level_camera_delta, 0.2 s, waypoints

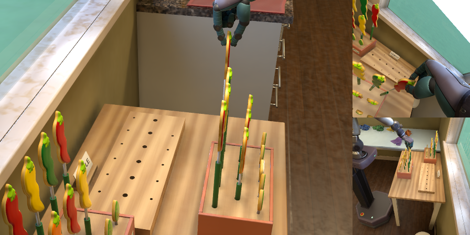R 123 468 1009, 0 100 0, -99 0 17, 0, tips 15 36 125, 16 55 126, 7 44 67, -10 42 60, -21 41 54. Base. Camera 863, 1 56 83, 100 -2 0

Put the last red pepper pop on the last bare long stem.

R508512498500500500500t501505499i501494498m500500500r500500500l500500500 B500500500
